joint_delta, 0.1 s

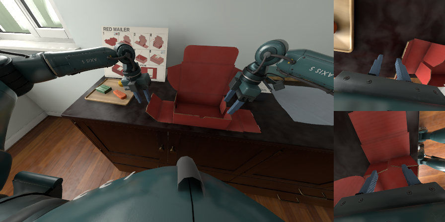R joints 93 47 -87 97 -82 88 -39, 484 -193 77, 1 16 -99, -100 1 -1, 66. L joints 96 45 -96 94 -78 80 -133, 494 179 50, -1 -20 -98, -1 -98 20, 35. Torso joints 362. Base. Head 9 46. Camera 108 13 392, 69 10 -72, 15 -99 0

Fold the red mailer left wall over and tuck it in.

R493499495498495495497501 L475518544501559451474516 B500500500 E501500
